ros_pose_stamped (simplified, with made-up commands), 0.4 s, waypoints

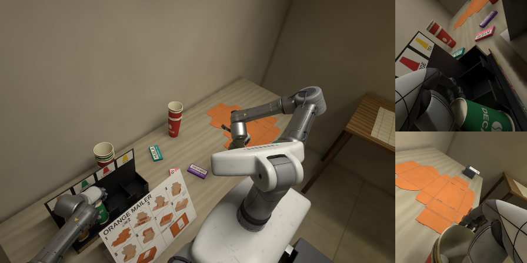R 380 -598 207, 9 -1 -100, -3 -100 0, 86, tips 10 -1 134, 25 101 136, 6 101 136, -11 100 131. L 635 129 134, 22 1 -98, -29 96 -6, 53, tips 13 -16 134, 26 -84 135, 7 -85 135, -11 -45 62. Base. Camera 22 317 1164, 42 -60 -69, -74 -66 12
right_pose: {position: {x: 0.3799, y: -0.5985, z: 0.2066}, orientation: {x: 0.999, y: -0.014, z: 0.043, w: 0.002}}
right_gripper: {position: 0.0856}
right_thumb: {thumb_x: 0.0101, thumb_y: -0.0012, thumb_z: 0.1337}
right_index: {index_x: 0.0248, index_y: 0.1007, index_z: 0.1359}
right_middle: {middle_x: 0.0065, middle_y: 0.1006, middle_z: 0.1355}
right_ring: {ring_x: -0.0114, ring_y: 0.0998, ring_z: 0.1315}
left_pose: {position: {x: 0.6348, y: 0.1291, z: 0.1344}, orientation: {x: -0.146, y: 0.983, z: -0.012, w: 0.110}}
left_gripper: {position: 0.0525}
left_thumb: {thumb_x: 0.0129, thumb_y: -0.0160, thumb_z: 0.1339}
left_index: {index_x: 0.0257, index_y: -0.0845, index_z: 0.1351}
left_middle: {middle_x: 0.0071, middle_y: -0.0850, middle_z: 0.1354}
left_ring: {ring_x: -0.0105, ring_y: -0.0455, ring_z: 0.0619}
base: {forward: 0.0000, left: 0.0000, turn_left: 0.000}

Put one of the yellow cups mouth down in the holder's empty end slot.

right_pose: {position: {x: 0.3797, y: -0.5984, z: 0.2067}, orientation: {x: 0.999, y: -0.014, z: 0.044, w: 0.002}}
right_gripper: {position: 0.0682}
right_thumb: {thumb_x: 0.0106, thumb_y: 0.0084, thumb_z: 0.1344}
right_index: {index_x: 0.0249, index_y: 0.1003, index_z: 0.1367}
right_middle: {middle_x: 0.0065, middle_y: 0.1013, middle_z: 0.1355}
right_ring: {ring_x: -0.0114, ring_y: 0.0993, ring_z: 0.1315}
left_pose: {position: {x: 0.6325, y: 0.1291, z: 0.1733}, orientation: {x: -0.146, y: 0.983, z: -0.012, w: 0.110}}
left_gripper: {position: 0.0756}
left_thumb: {thumb_x: 0.0105, thumb_y: -0.0038, thumb_z: 0.1339}
left_index: {index_x: 0.0257, index_y: -0.0975, index_z: 0.1351}
left_middle: {middle_x: 0.0072, middle_y: -0.0978, middle_z: 0.1354}
left_ring: {ring_x: -0.0105, ring_y: -0.0441, ring_z: 0.0684}
